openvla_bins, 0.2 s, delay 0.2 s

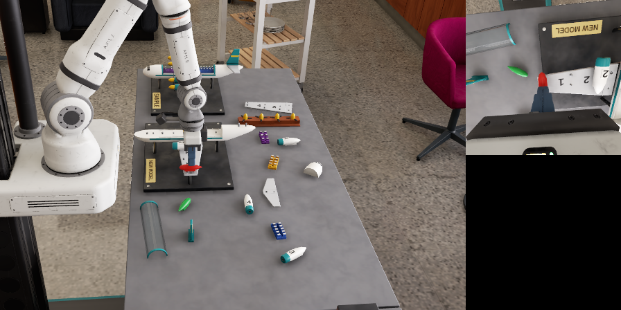R -123 18 1690, -4 82 57, -11 -57 82, 0. Base. Camera 1073, 5 -83 -55

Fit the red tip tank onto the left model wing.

128 128 128 129 128 128 35 128 128 128
